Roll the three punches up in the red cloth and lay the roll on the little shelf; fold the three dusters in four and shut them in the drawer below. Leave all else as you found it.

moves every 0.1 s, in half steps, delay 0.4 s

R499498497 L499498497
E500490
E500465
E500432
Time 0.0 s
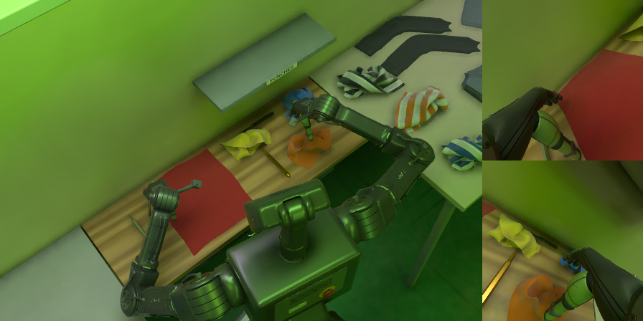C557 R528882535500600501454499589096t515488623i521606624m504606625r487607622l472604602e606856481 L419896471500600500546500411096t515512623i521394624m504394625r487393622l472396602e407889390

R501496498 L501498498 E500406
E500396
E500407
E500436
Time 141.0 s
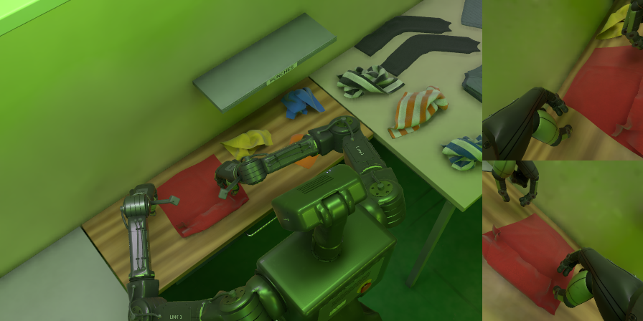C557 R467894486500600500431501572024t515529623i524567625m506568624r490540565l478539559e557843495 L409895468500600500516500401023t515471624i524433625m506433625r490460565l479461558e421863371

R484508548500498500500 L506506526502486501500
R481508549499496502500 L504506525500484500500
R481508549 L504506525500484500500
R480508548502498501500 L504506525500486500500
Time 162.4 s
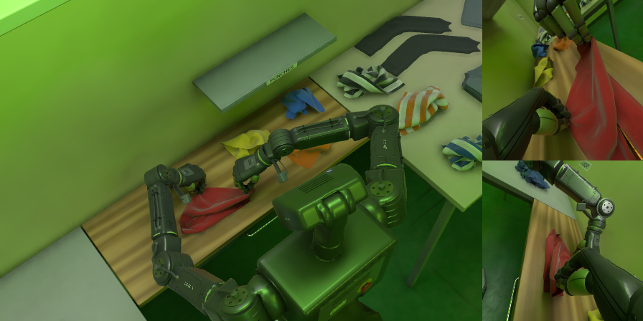C557 R482887479495600499402495483000t515541625i523550625m506546625r489543556l478542551e582837498 L441907488503600503426504432000t515459626i524449626m506451626r490460566l479461560e434859400

Ll501500497
Lr500500497l501499497
Lr500500497
Lm500505497l500500498
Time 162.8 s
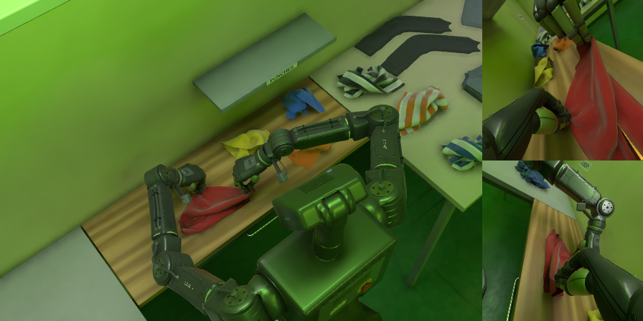C557 R482887479495600499402495483000t515541625i523550625m506546625r489543556l478542551e582837498 L441907488503600503426504432000t515457625i524450626m506452626r491460564l479461558e434859400

Lr499500497l500500498
Ll500500498
Lr500499497l500499498
Ll500499498
Lr500499498
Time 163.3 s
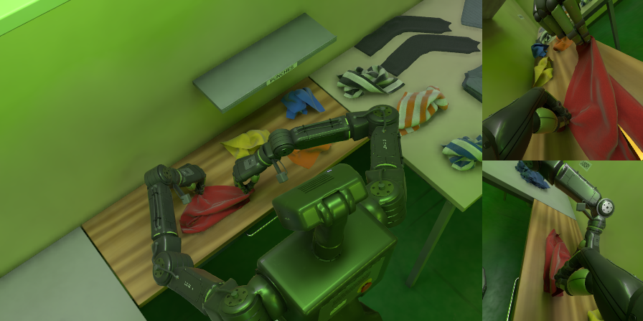C557 R482887479495600499402495483000t515541625i523550625m506546625r489543556l478542551e582837498 L441907488503600503426504432000t515456625i525450626m506454625r490460560l479460554e434859400

Lr499499499l500499499
hold
Lr500499499
Lr500498499
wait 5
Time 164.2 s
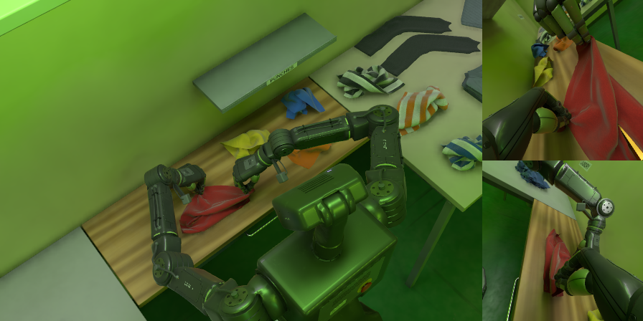C557 R482887479495600499402495483000t515541625i523550625m506546625r489543556l478542551e582837498 L441907488503600503426504432000t515456625i525450626m506453625r490457556l478458551e434859400

L500494496
L500488491
L501482489
L501478489
L500476488
L501474487
L501478489
L500482491t499500500i499500500m501496500r500500501
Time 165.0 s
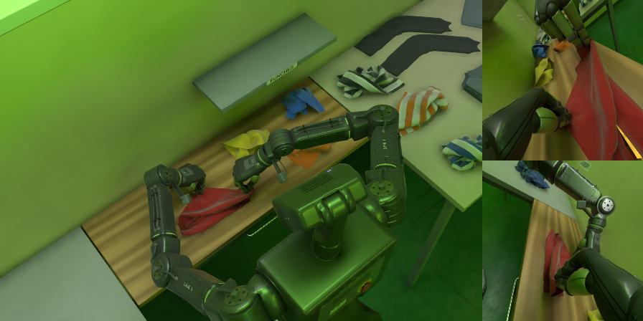C557 R482887479495600499402495483000t515541625i523550625m506546625r489543556l478542551e582837498 L442905487503600503426504432000t516455625i525450626m506454625r490457556l478458551e433859398

L500484491t499501500r500502504l501501503
L501486494t499501499r500502506l501502505
Lr500502506l500502506
Lt499499499i499502499r500501505l500501504
